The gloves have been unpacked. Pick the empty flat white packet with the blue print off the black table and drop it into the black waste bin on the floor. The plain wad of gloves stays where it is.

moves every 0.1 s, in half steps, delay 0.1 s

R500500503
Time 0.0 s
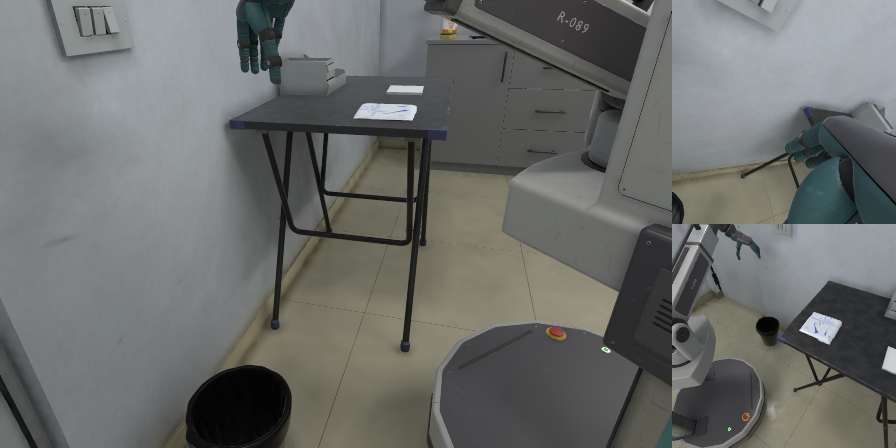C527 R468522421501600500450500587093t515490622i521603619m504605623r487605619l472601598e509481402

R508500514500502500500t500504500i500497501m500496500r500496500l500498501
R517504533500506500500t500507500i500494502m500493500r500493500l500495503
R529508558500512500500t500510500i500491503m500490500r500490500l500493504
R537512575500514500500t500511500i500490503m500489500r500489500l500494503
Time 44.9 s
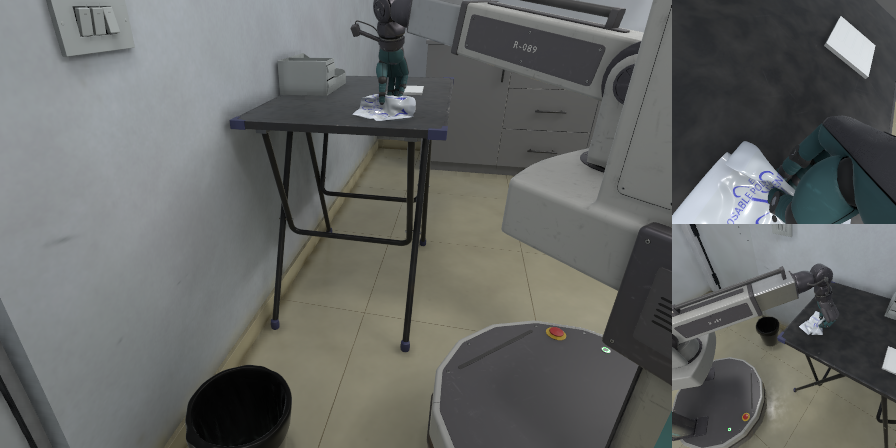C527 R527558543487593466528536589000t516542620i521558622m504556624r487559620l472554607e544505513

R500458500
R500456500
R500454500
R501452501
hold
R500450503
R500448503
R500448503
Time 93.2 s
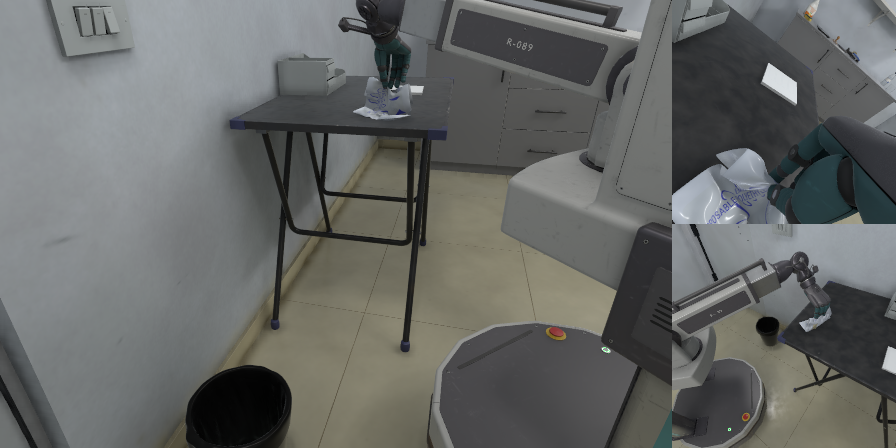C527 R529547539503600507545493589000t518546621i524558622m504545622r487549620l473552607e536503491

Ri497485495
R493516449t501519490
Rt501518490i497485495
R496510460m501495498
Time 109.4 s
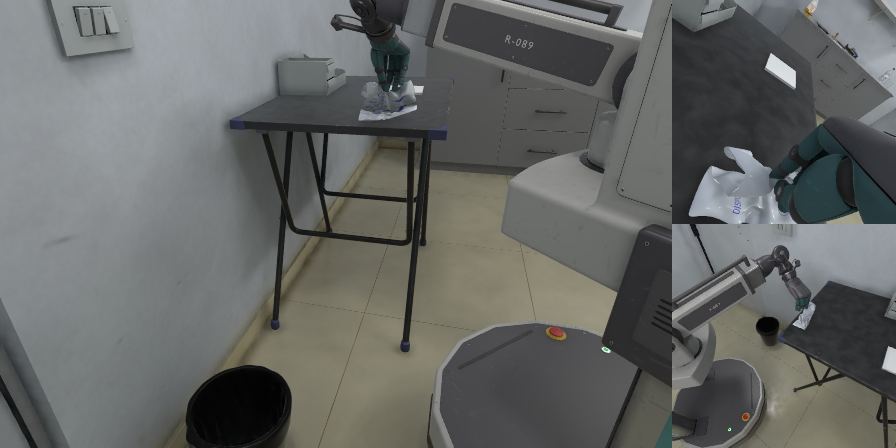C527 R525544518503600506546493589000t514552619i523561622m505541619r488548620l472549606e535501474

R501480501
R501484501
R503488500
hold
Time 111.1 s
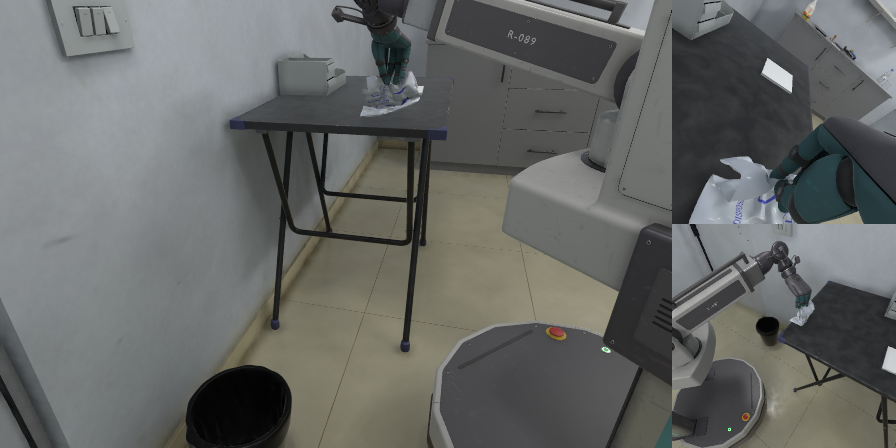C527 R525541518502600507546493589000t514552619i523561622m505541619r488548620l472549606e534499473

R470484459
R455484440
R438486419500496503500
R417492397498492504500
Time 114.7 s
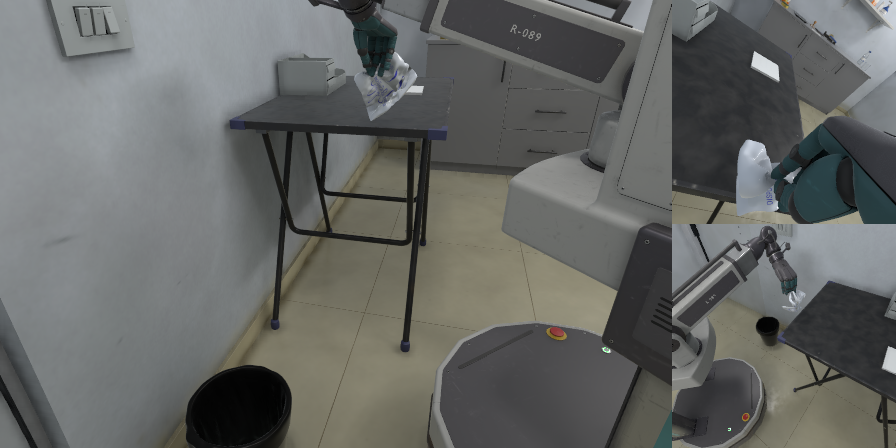C527 R515533500501600508558493581000t515553619i522564623m505542620r487550620l473550606e523492460

R442478444
R438480440
R434482435
R433484434
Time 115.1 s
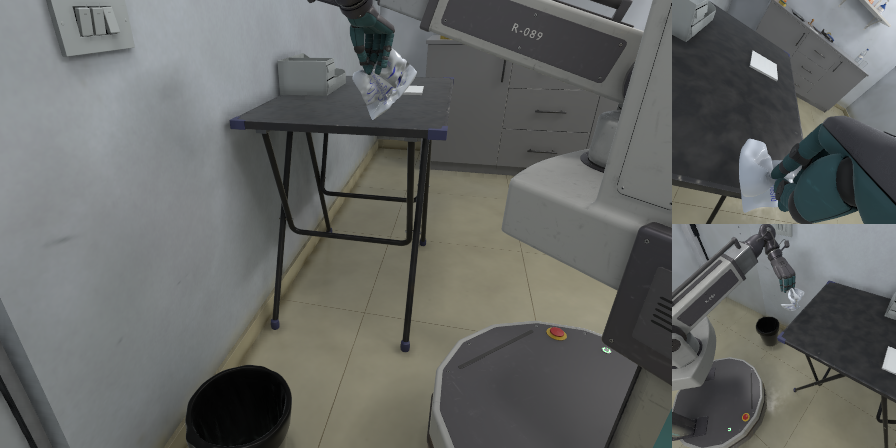C527 R513532497501600508559493580000t515553619i522565623m505542620r487550620l472550606e521491458

R432484433
R434486435
R482500481
R510510510
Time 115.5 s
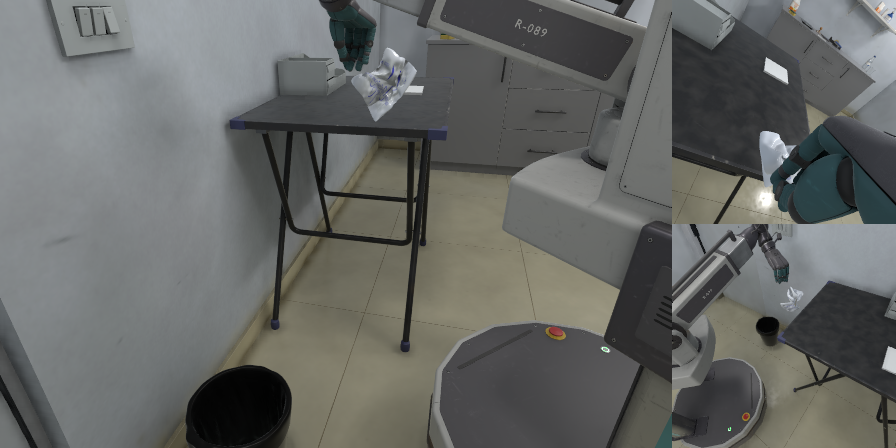C527 R502529486500600509554493584000t516552619i521559622m505542620r488548620l473550606e513488449

R512504513
R510500510m500504501r500504500l500503501
hold
Rr500503500
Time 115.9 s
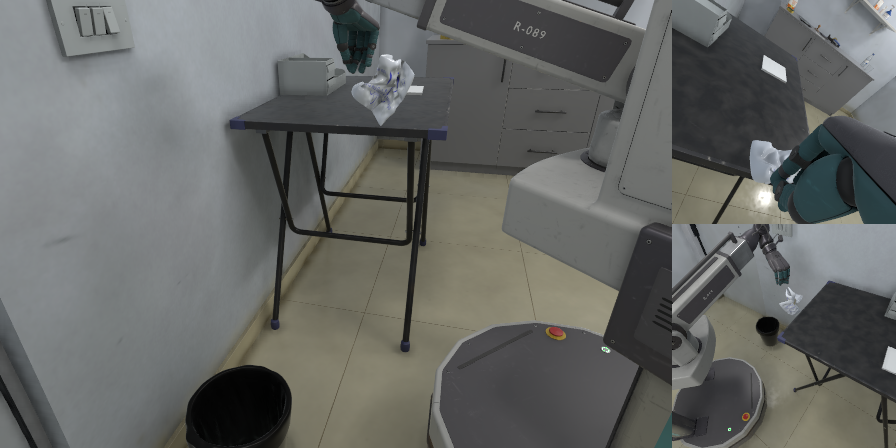C527 R504530488500600508555493583000t516553619i521559622m505542620r488550620l473551606e514489451

Rt500501499i499490497m499506502
R499496501t499495501i500494498m499507503l500501500
R496494501
Rt499495501i500494498
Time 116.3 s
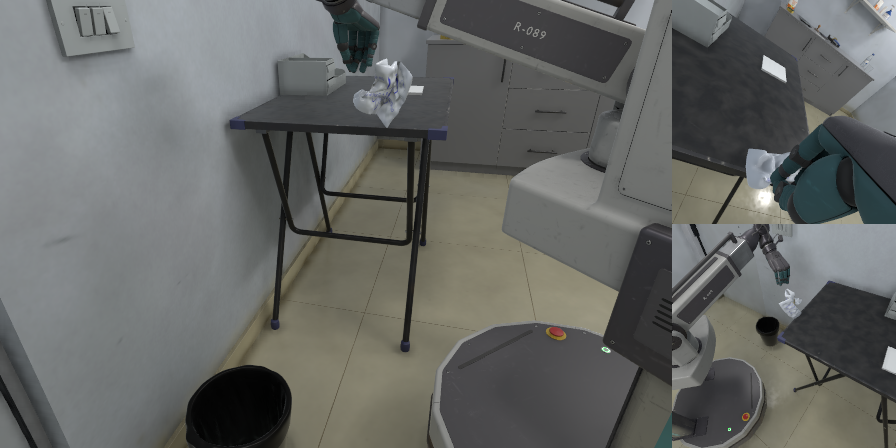C527 R504530488500600508555493583000t516552618i522560622m505543619r488551620l473553607e514489451

Rt499495501i500495499m498507504
hold
Rt498496501
hold
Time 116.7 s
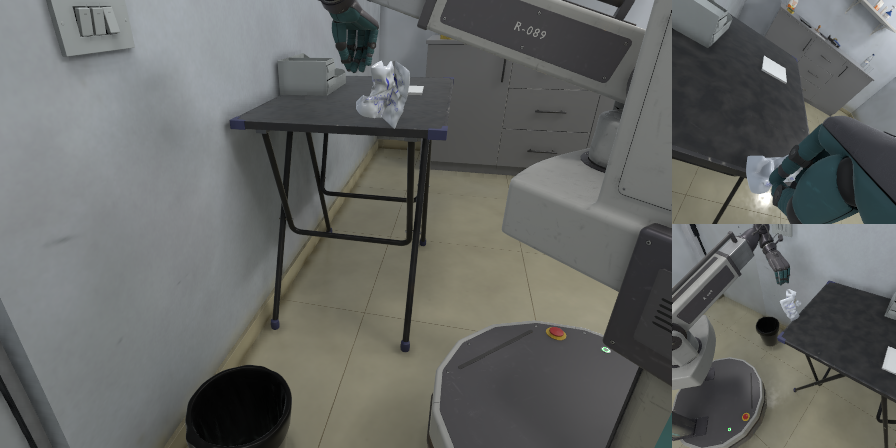C527 R504529488500600508555493583000t516549619i523558622m503547622r488551620l473553607e514489451

Rm500502501
hold
hold
hold
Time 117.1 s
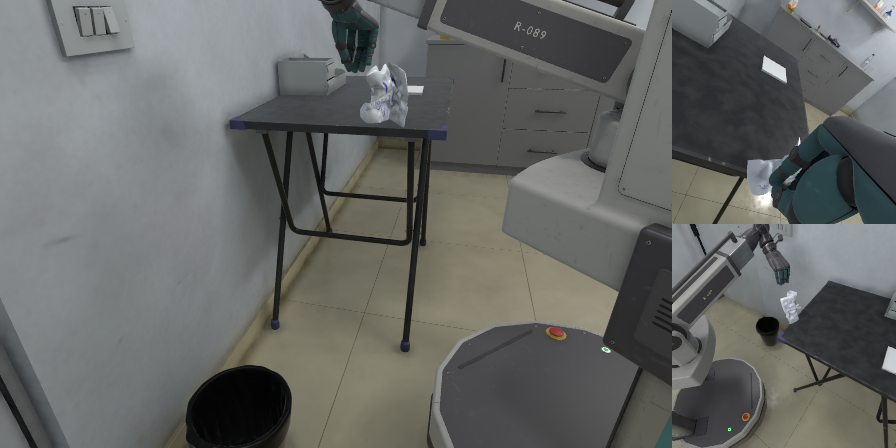C527 R504529488500600508555493583000t515548619i522557622m503548622r488551620l473553607e514489451

hold
hold
Rm500501500
hold
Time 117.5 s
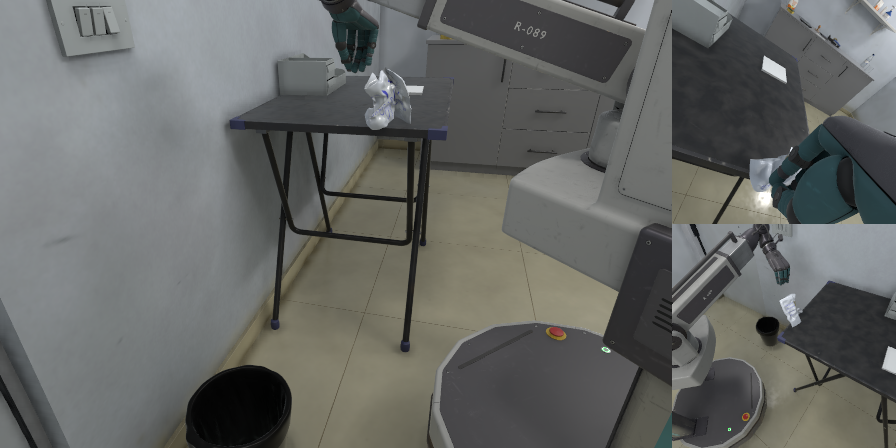C527 R504529488500600508555493583000t515548619i522557622m503548622r488551620l473553607e514489451

hold
hold
hold
hold
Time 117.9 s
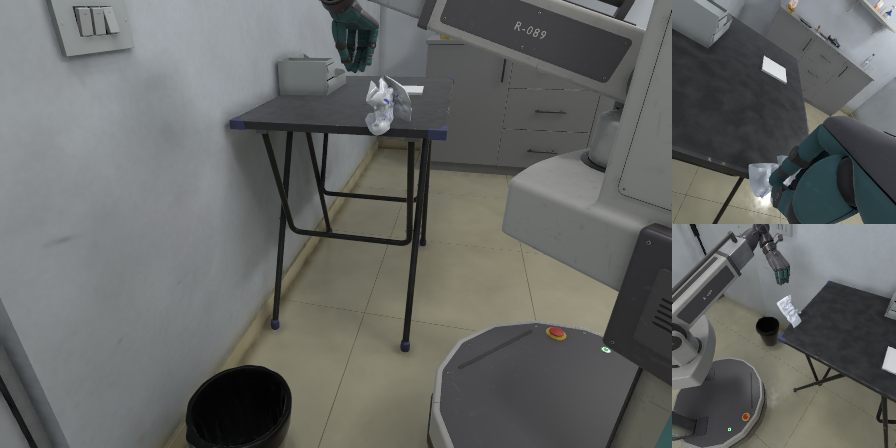C527 R504529488500600508555493583000t515548619i522557622m503548622r488551620l473553607e514489451

hold
hold
hold
hold
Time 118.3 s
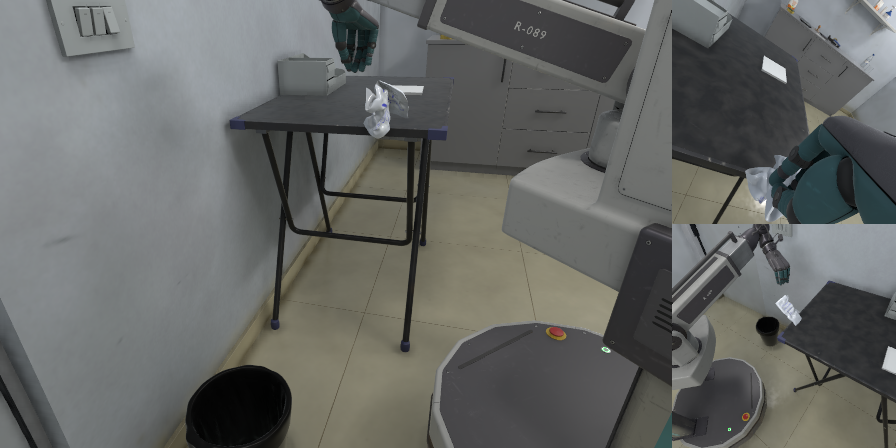C527 R504529488500600508555493583000t515548619i522557622m503548622r488551620l473553607e514489451

hold
hold
hold
hold
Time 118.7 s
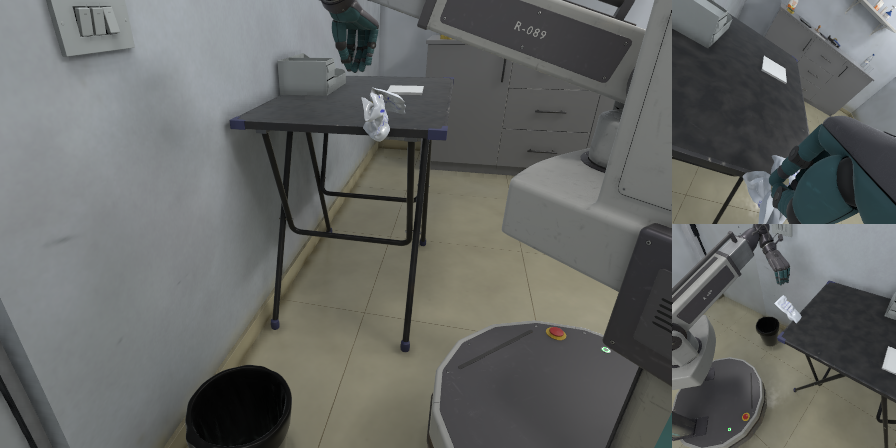C527 R504529488500600508555493583000t515548619i522557622m503548622r488551620l473553607e514489451

hold
Ri499497499
hold
hold
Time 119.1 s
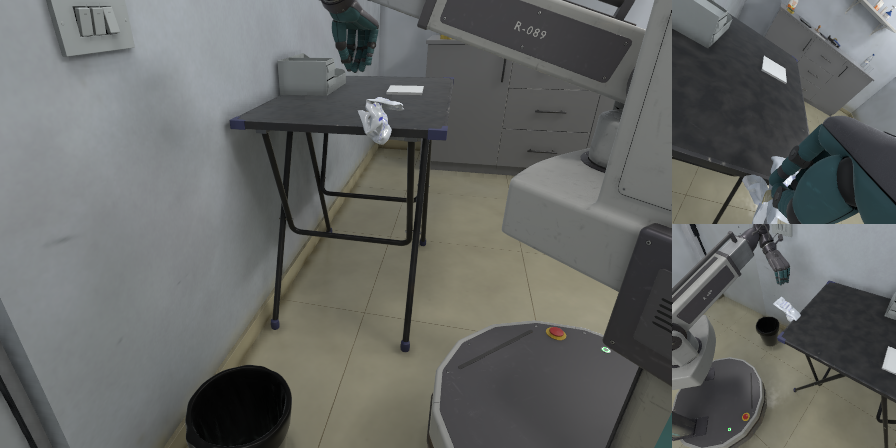C527 R504529488500600508555493583000t515548619i522557622m503548622r488551620l473553607e514489451

hold
hold
Rt499491503i500508502m500502501
Rt499494503i500504501
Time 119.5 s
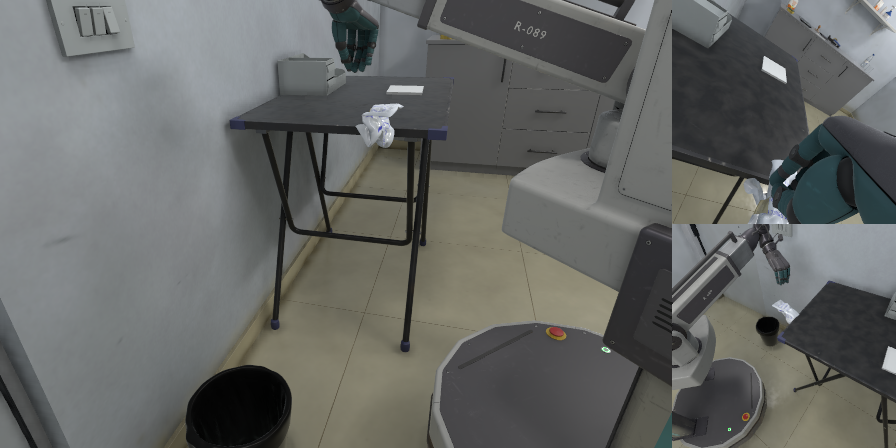C527 R504529488500600508555493583000t515547619i522558622m504548622r488551620l473553607e514489451

hold
Ri500498500
Rt499500500i500496499
Ri500496499
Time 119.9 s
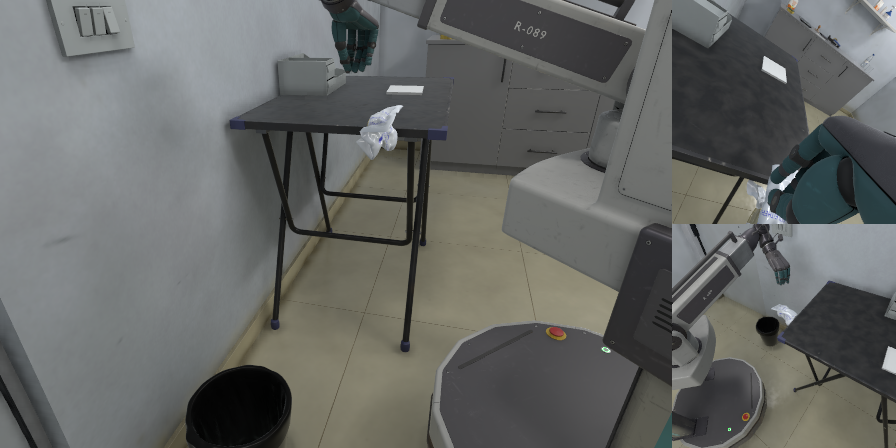C527 R504529488500600508555493583000t515542622i522560622m503550623r488551620l473553607e514489451

Rt499501500i499496499
Ri499501500
hold
hold
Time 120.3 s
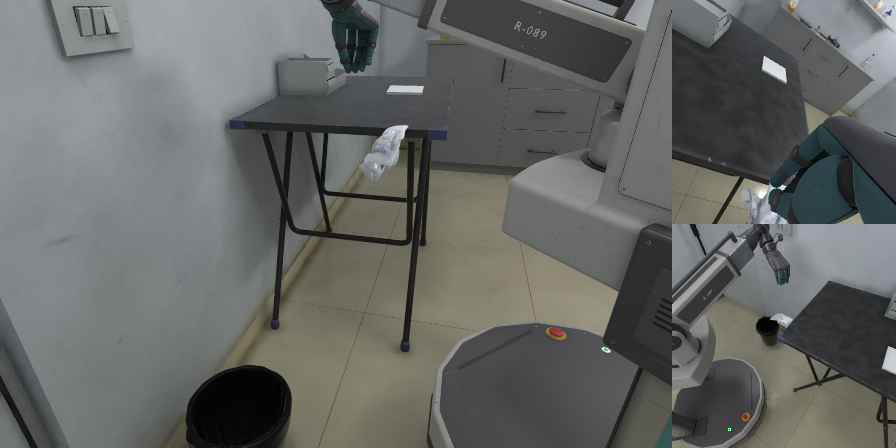C527 R504529488500600508555493583000t515543622i521558622m503551623r488551620l473553607e514489451

Rt499501500i500502501
hold
hold
Ri500498500
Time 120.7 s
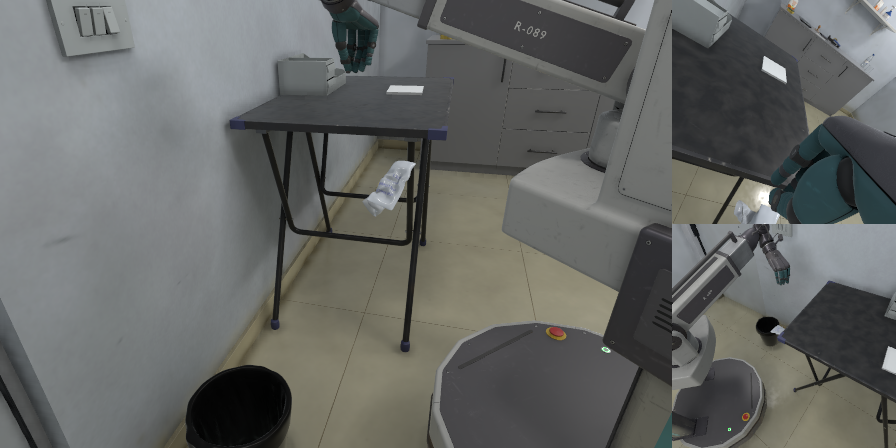C527 R504529488500600508555493583000t514543622i521560622m503551623r488551620l473553607e514489451

Ri500496499
Ri500495499
hold
hold
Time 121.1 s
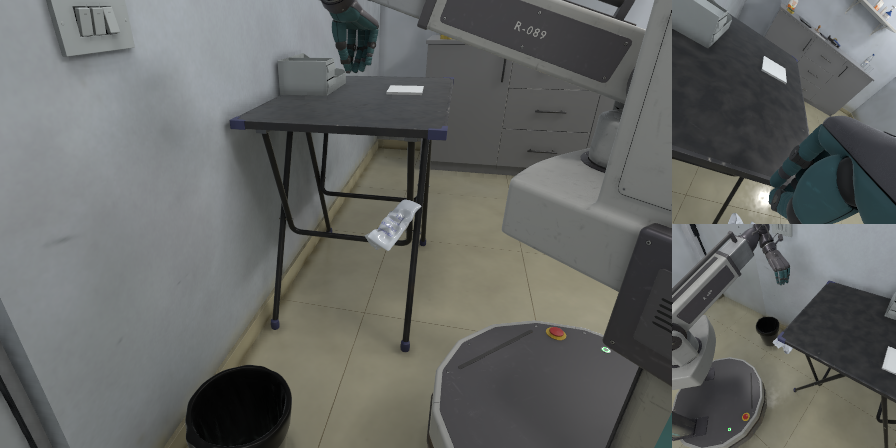C527 R504529488500600508555493583000t514543622i521556621m503551623r488551620l473553607e514489451

Ri500496499
Rt500503498i500498499m500499499
Rt501508496i500496499m501497499
Rt500504498i500499499m500499499
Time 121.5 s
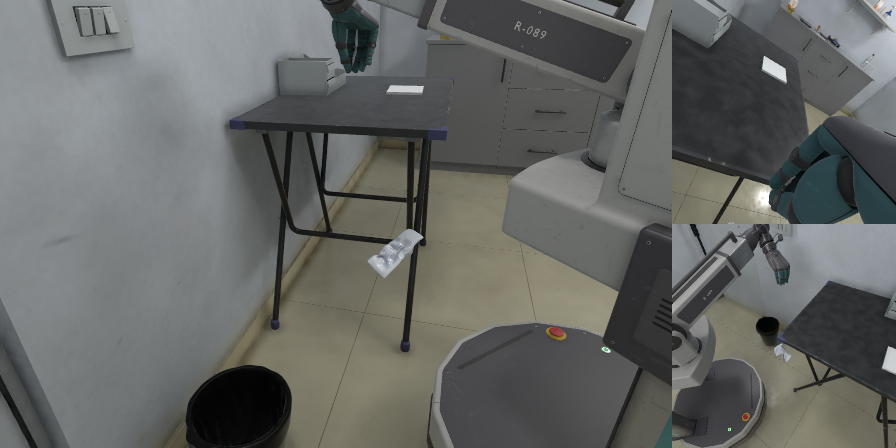C527 R504529488500600508555493583000t515544621i521555621m503551623r488551620l473553607e514489451

Rt500503499
hold
hold
hold
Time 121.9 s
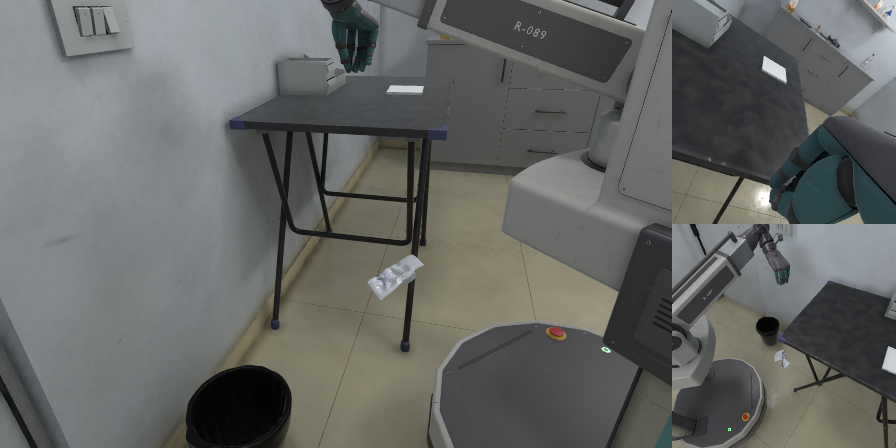C527 R504529488500600508555493583000t515544621i521555621m503551622r488551620l473553607e514489451

hold
hold
Rt500504499
hold
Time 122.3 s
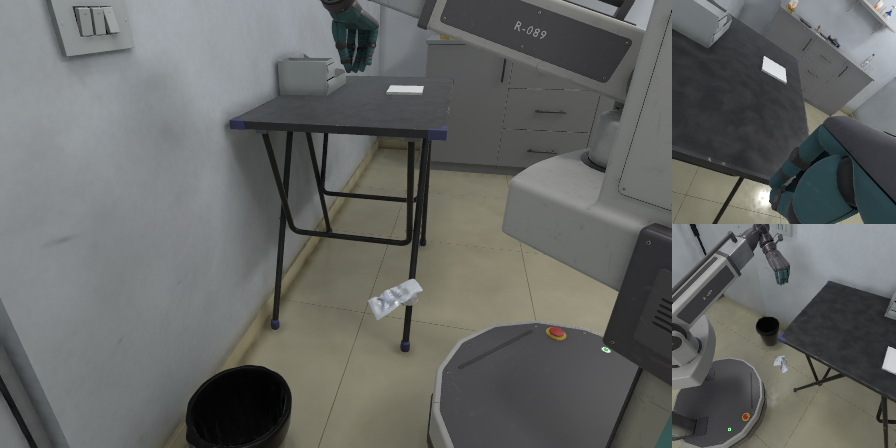C527 R504529488500600508555493583000t515544621i521555621m503551622r488551620l473553607e514489451

hold
hold
hold
hold
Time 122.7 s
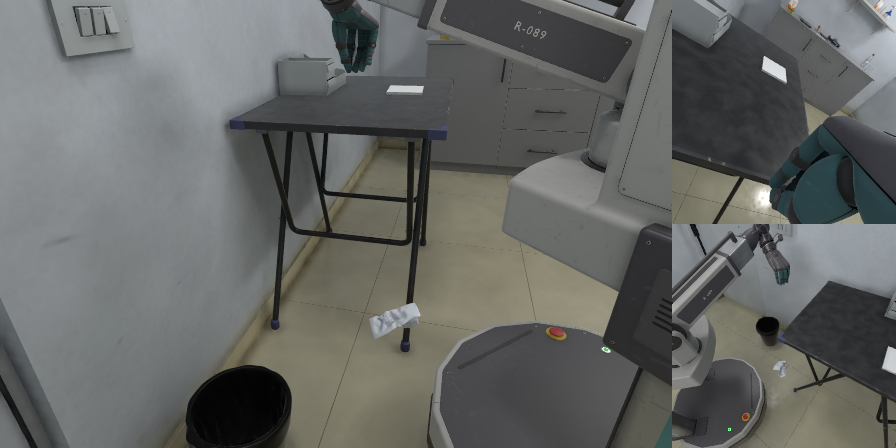C527 R504529488500600508555493583000t515545621i521555621m503551623r488551620l473553607e514489451

hold
hold
hold
hold
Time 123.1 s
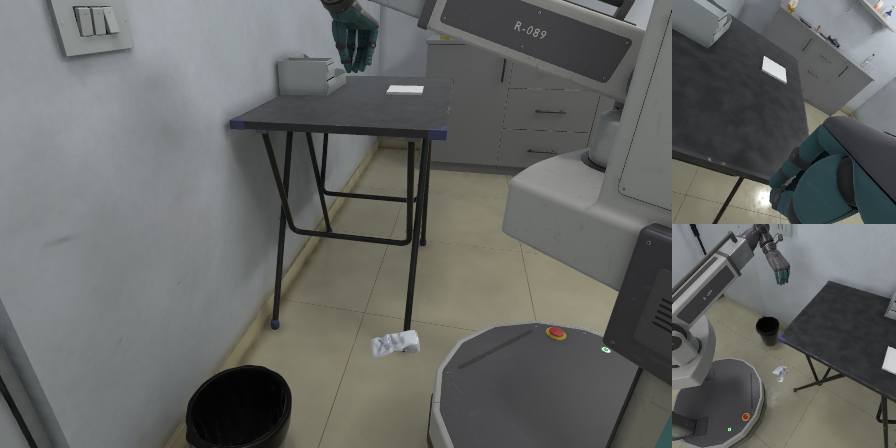C527 R504529488500600508555493583000t515545621i521555621m503551623r488551620l473553607e514489451

hold
hold
hold
hold
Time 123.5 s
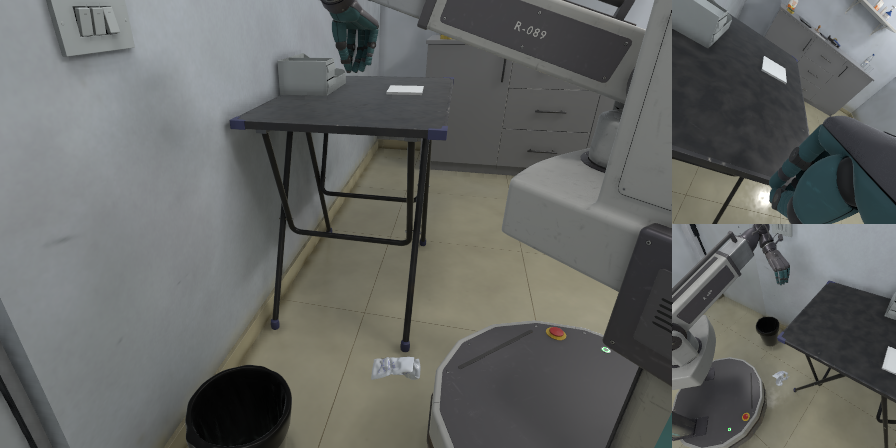C527 R504529488500600508555493583000t515545621i521555621m503551623r488551620l473553607e514489451

hold
hold
hold
hold
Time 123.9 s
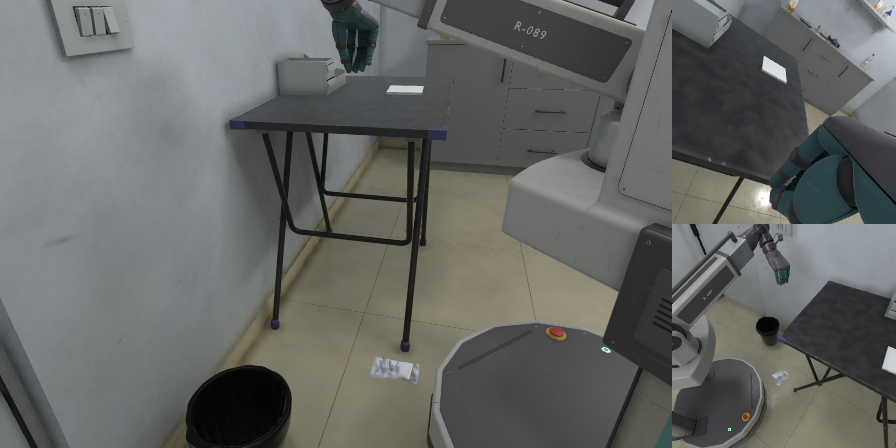C527 R504529488500600508555493583000t515545621i521555621m503551623r488551620l473553607e514489451

hold
hold
hold
hold
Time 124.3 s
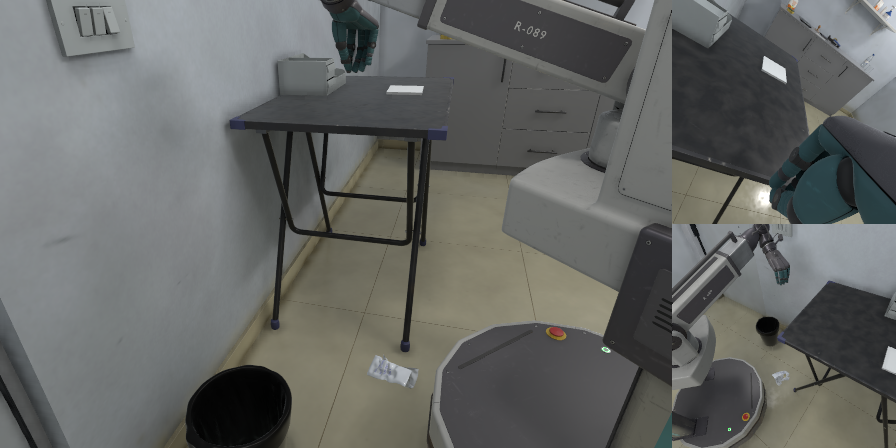C527 R504529488500600508555493583000t515545621i521555621m503551623r488551620l473553607e514489451

hold
hold
hold
hold
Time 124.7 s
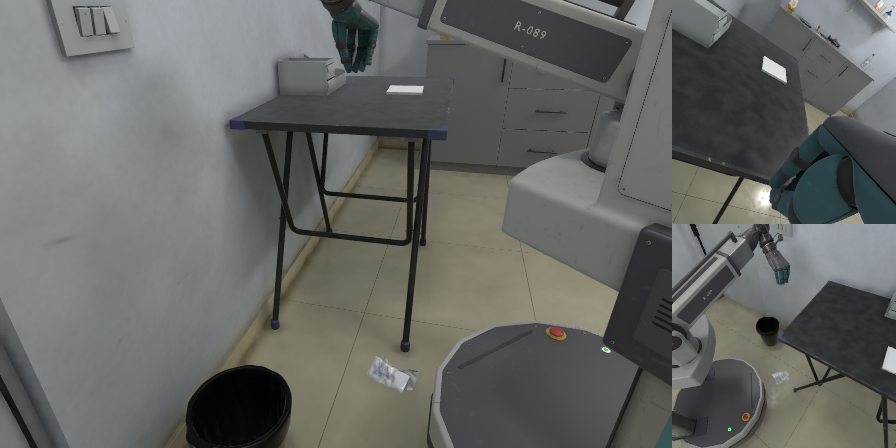C527 R504529488500600508555493583000t515545621i521555621m503551623r488551620l473553607e514489451

hold
hold
hold
hold
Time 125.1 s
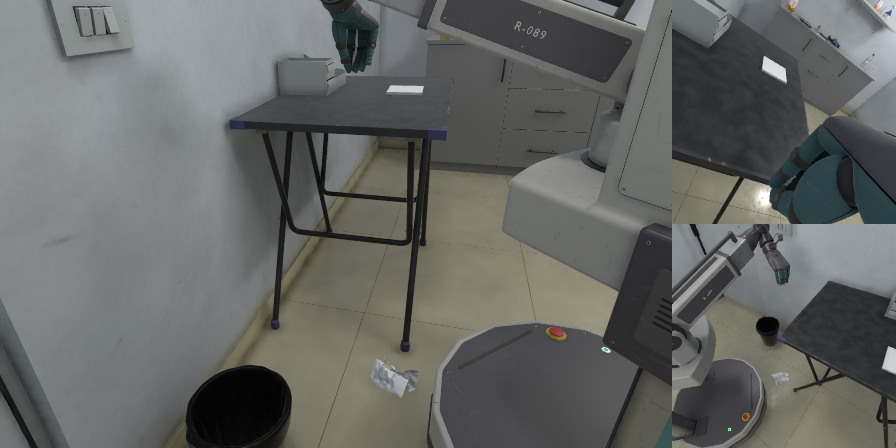C527 R504529488500600508555493583000t515545621i521555621m503551623r488551620l473553607e514489451

hold
hold
R501502501
R501508501e500508500
R500514503e500514500
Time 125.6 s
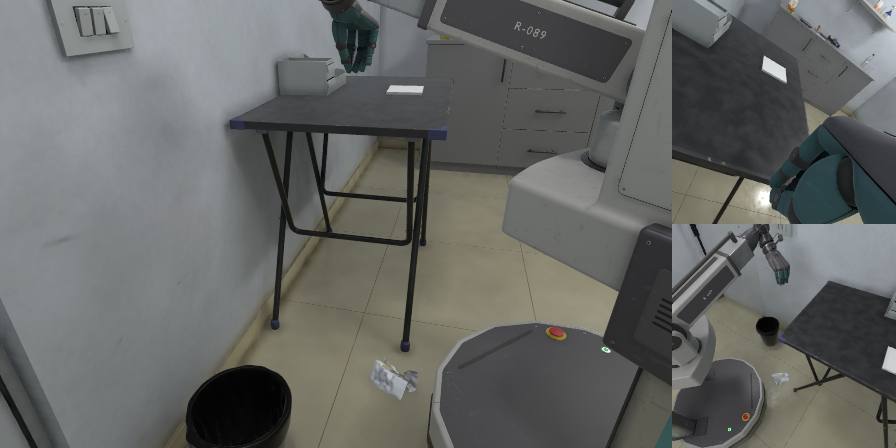C527 R504530488500600508555493583000t515545621i521555621m503551623r488551620l473553607e514489451

R500522503e499522499
R500530503e500532500
R501538501e500538500
R501548501e501546499
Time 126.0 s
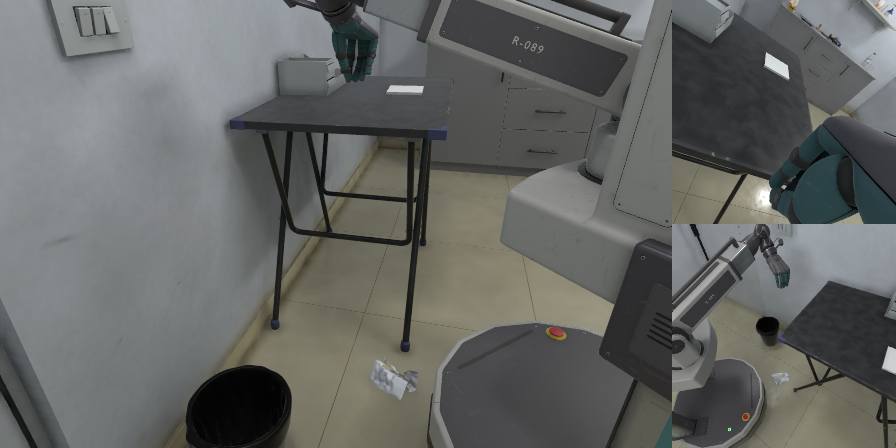C527 R504536488500600508555493583000t515545621i521555621m503551623r488551620l473553607e514496451

R500552503e500550500
R500552503e500550500
R501548501e500548500
R501542501e500542500
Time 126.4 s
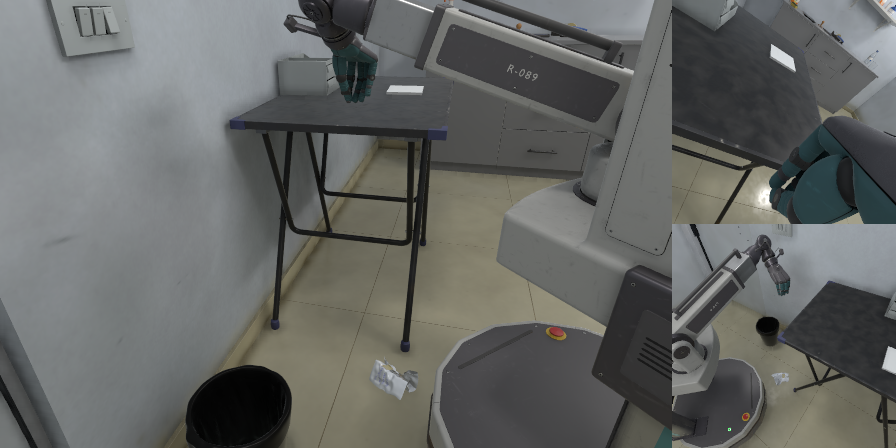C527 R504547488500600508555493583000t515545621i521555621m503551623r488551620l473553607e514506451

R500536503e500536500
R500540503e500540500
R501544501e500546500
R501546501e500546500
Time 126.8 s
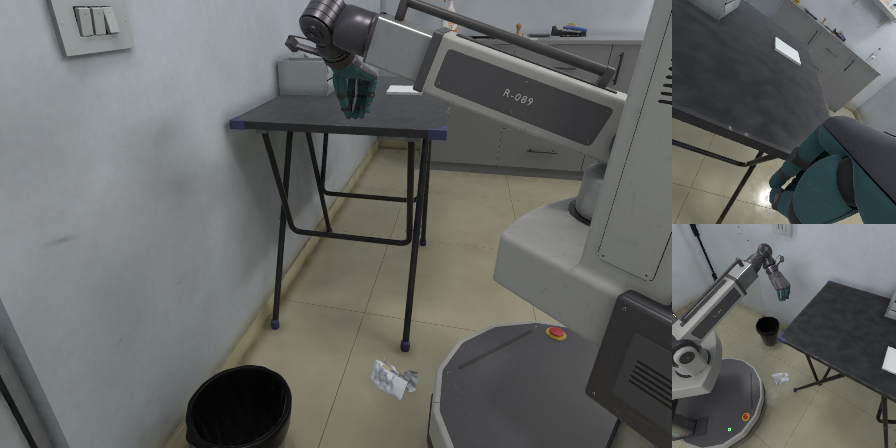C527 R504555488500600508555493583000t515545621i521555621m503551623r488551620l473553607e514513451

R501538501e500538497
R500540503e500540500
R500544503e500544500
R500548503e500548500
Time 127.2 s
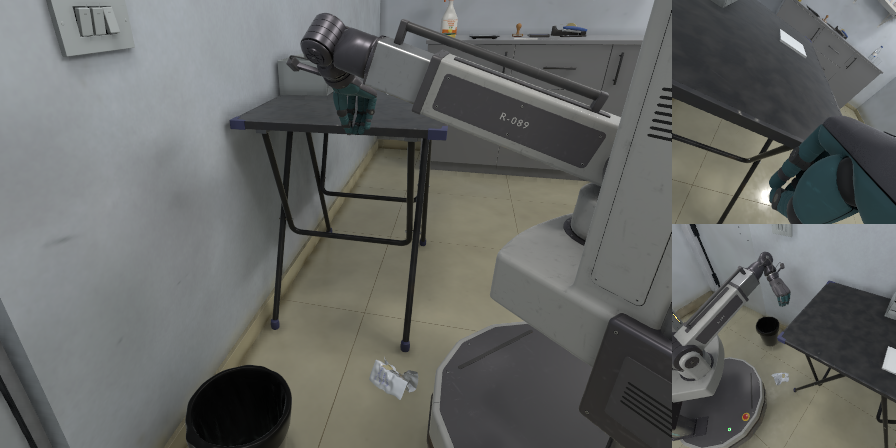C527 R504564488500600508555493583000t515545621i521555621m503551623r488551620l473553607e514522451

R501546501e500546500
R501540501e500540500
R501534501e500534497
R500534503e500536500
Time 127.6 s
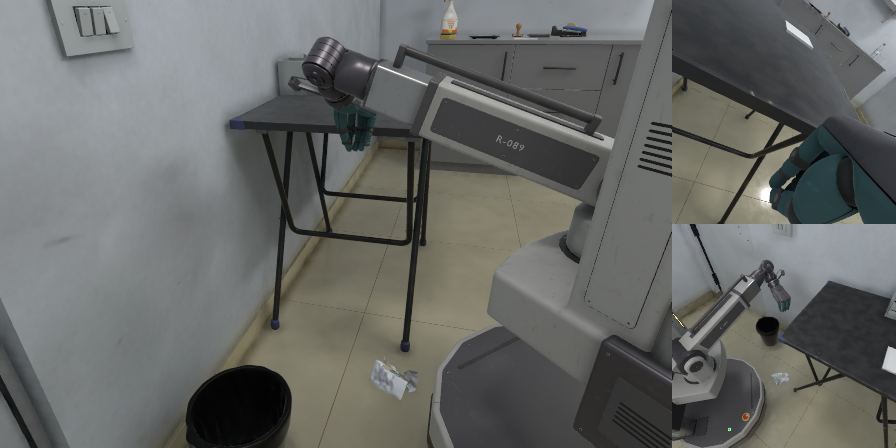C527 R504573488500600509555493583000t515545621i521555621m503551623r488551620l473553607e514531451

R500540503e500540500
R501546501e500546500
R501540501e501540499
R500542500e500542500
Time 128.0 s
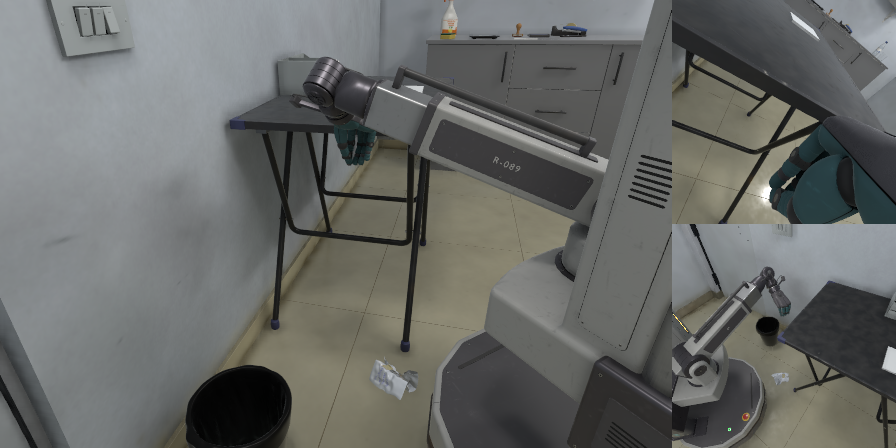C527 R504583488500600508555493583000t515545621i521555621m503551623r488551620l473553607e514542451

R500546503e500544500
R500540503e500540500
R501538501e501538501
R500540500e500540500
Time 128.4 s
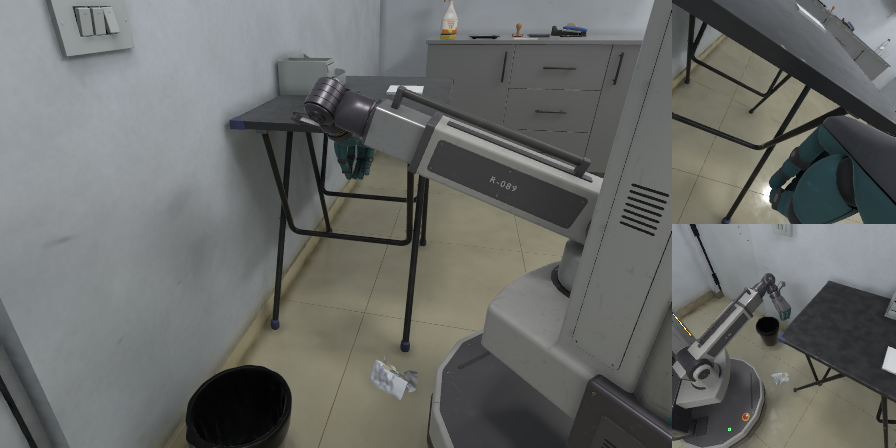C527 R504591488500600508555493583000t515545621i521555621m503551623r488551620l473553607e514550451

R501540501e500540497
R500540503e500540500
R500540503e500540500
R501536501e500538500
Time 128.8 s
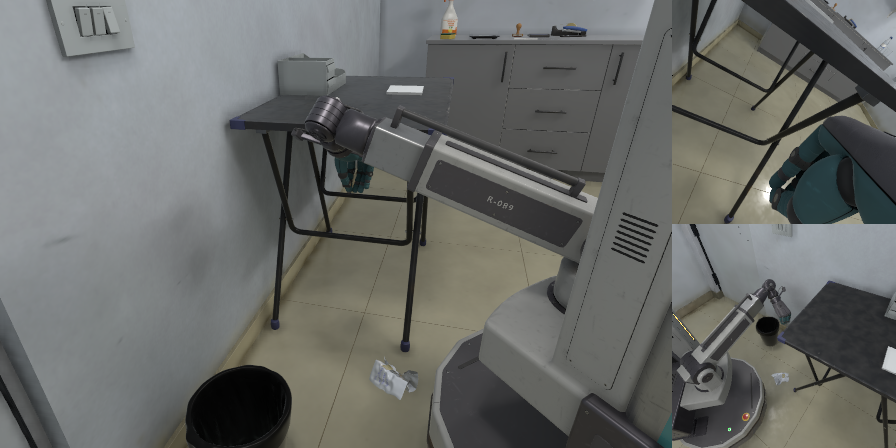C527 R503599488500600508555493583000t515545621i521555621m503551623r488551620l473553607e514557451

R501528501e501528499
R501518501
R499510501e499510501
hold
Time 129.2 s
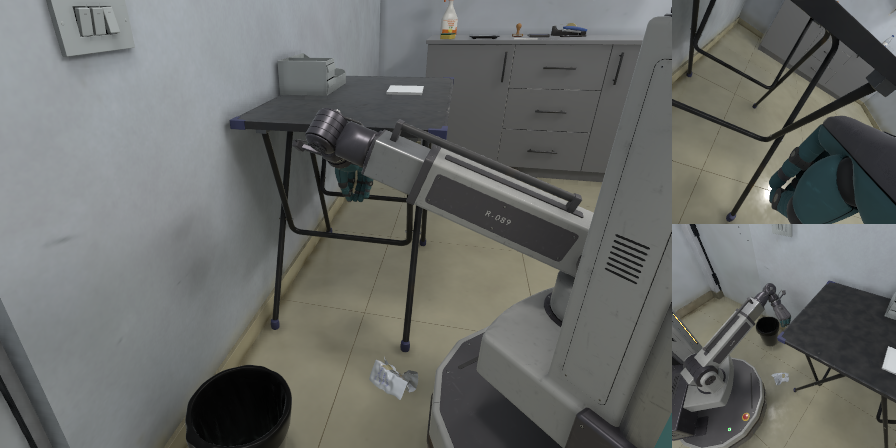C527 R504604488500600508555493583000t515545621i521555621m503551623r488551620l473553607e514563451

R501502501
hold
hold
hold
R499522499499502501500t500498501i500503501m500503502r499505501l498505501
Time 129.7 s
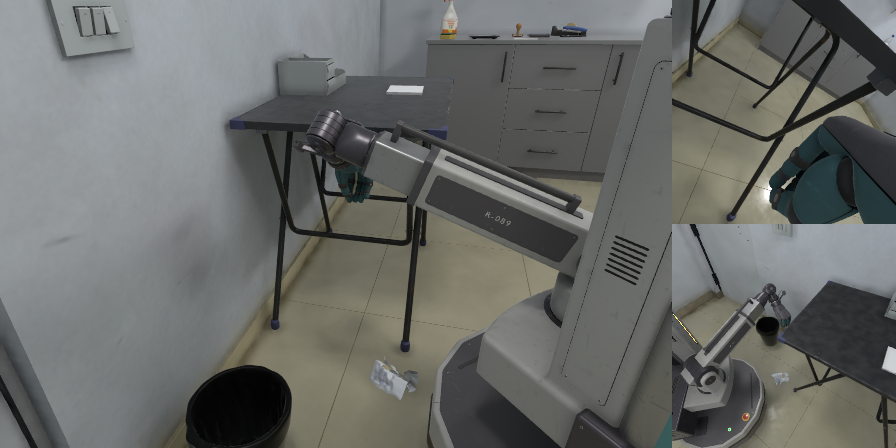C527 R504604488500600508555493583000t515545621i521555621m503551623r488551620l473553607e514564451

R497546494499506501500t499477505i500521503m498522505r499521504l495521501
R497568491499508501500t500458503i501535501m499545502r499538504l497539496
R499580490497508500500t500453500i500543497m501549498r499548498l500541491
R502592487497510500500t501464496r501532497
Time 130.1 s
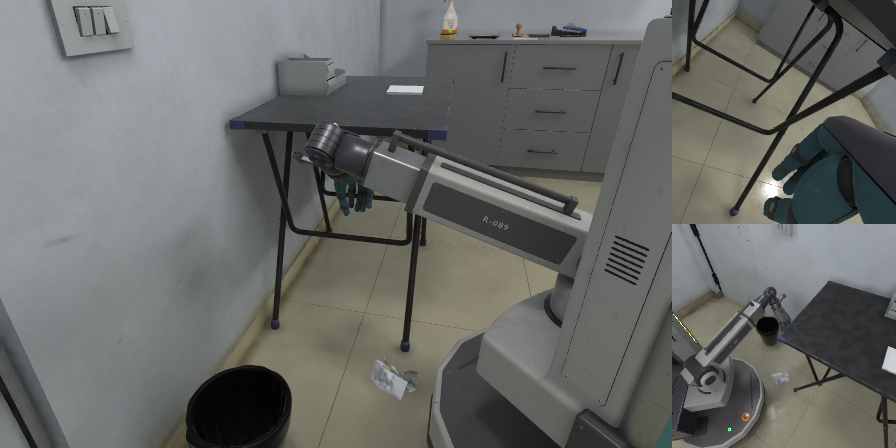C527 R503613487499600508558494581031t514526626i522573624m502571627r486570624l469572608e513570450

R505600487497512500500t501480496i499517496r501519495l502510495
R509602489497512500500t503491498l501505497
R513602488496512501500t502497499
R519602488496512501500t499499500l501501499
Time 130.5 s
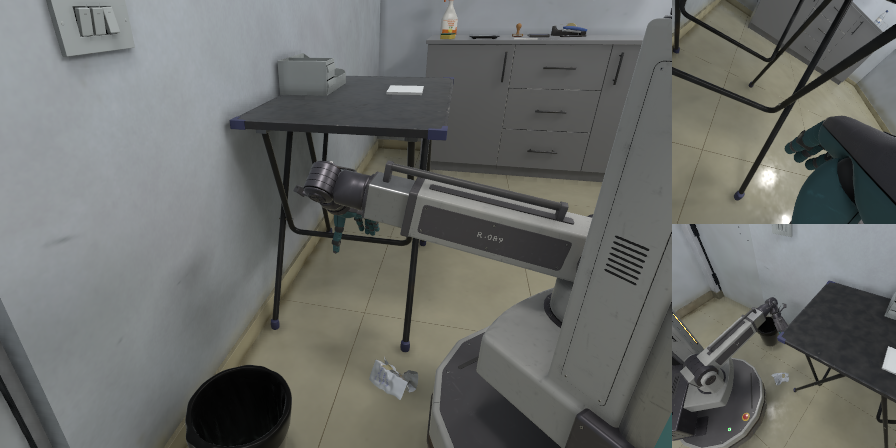C527 R504633484501600506564495576093t516491622i521603619m504605623r487604620l471599600e513587449

R523600489497510500500t498500500l501500500
R526598492497510500500
R529598492496512501500l500499501
R533598494496512501500l499500500
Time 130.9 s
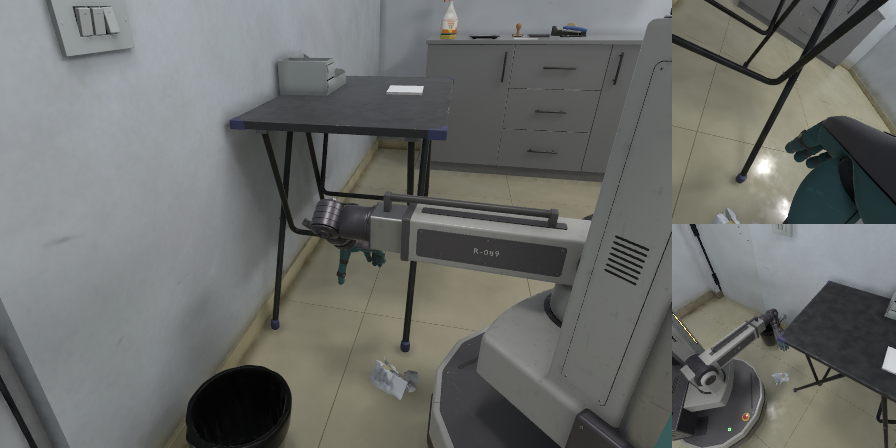C527 R509655481501600505570496571093t515490622i521604619m504605623r487606619l472601599e515604449

R536596494497512500500l499501500
R537596496497512500500
R535594497497512500500
R537594498499510501500
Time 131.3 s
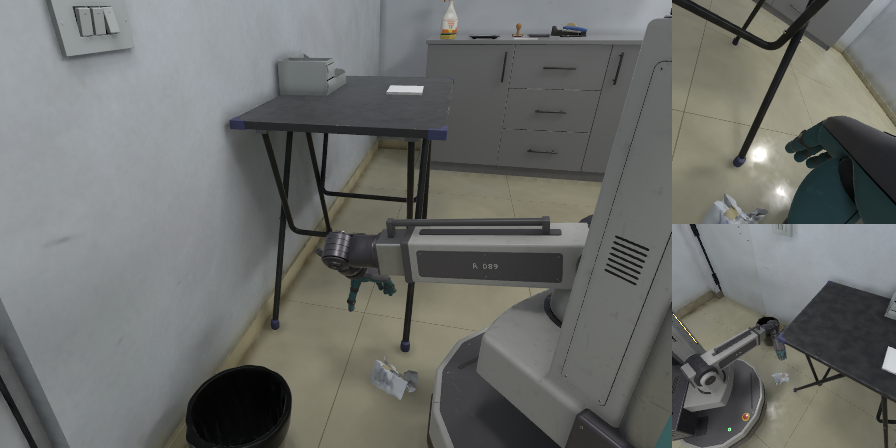C527 R516676480500600502577498564093t515490622i521604619m504605623r487606619l472601599e520621449

R538596500499510501500
R537596501496512501500
R532594503496512501500
R527586502
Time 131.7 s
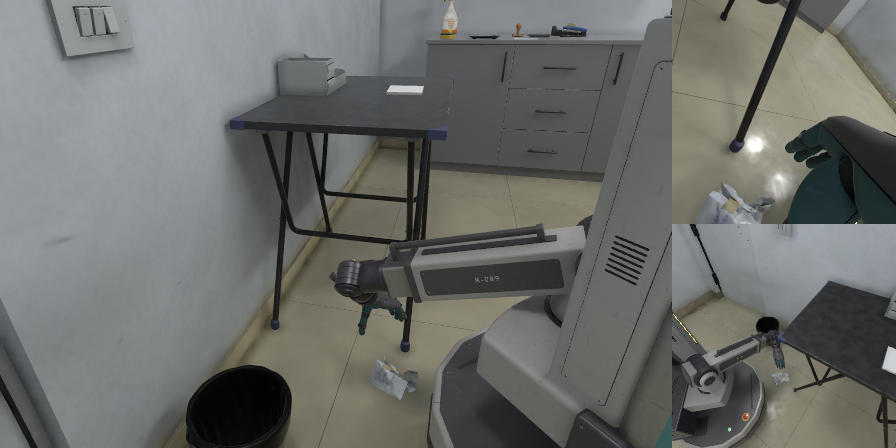C527 R525699480499600501582500557093t515490622i521604619m504605623r487606619l471601598e526641452

R521572502
R515554502
R510538502
R506520500
